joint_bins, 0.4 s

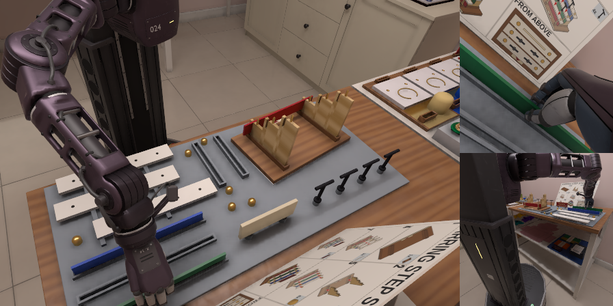R joints 94 58 -123 59 86 -34 35, 590 -478 834, -1 0 -100, 92 -39 -1, 3, tips 12 32 105, 18 47 105, 4 48 105, -10 48 103, -23 58 92. Torso joints 602. Base. Camera 779 -597 1399, -38 59 -72, 79 60 8

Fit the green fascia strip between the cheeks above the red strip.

134 130 128 133 125 123 129 0 128 127 126 128 127 128 128 125 129 128 127 126 128 128 128 128 128 128 128
